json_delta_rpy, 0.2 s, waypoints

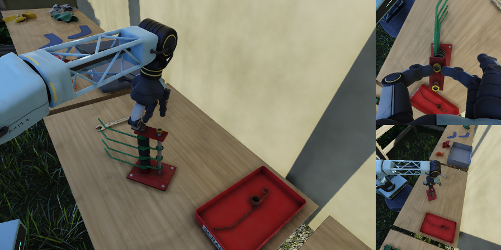R 618 274 242, -17 1 -99, 60 80 -9, 16, tips 0 -23 159, 30 98 174, 0 16 160, -30 98 174. Base. Camera 534 -294 716, 30 71 -64, 94 -33 9

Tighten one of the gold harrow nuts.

{"arm": {"position": {"x": 5.7, "y": 1.7, "z": 14.8}, "rotation": {"roll": 0.2, "pitch": -0.4, "yaw": -0.1}, "grip": 0.22, "thumb": {"thumb_x": 0.0, "thumb_y": -9.0, "thumb_z": -1.0}, "index": {"index_x": 0.0, "index_y": 20.0, "index_z": -12.0}, "middle": {"middle_x": 0.0, "middle_y": 12.0, "middle_z": 0.0}, "ring": {"ring_x": 0.0, "ring_y": 21.0, "ring_z": -12.0}}}
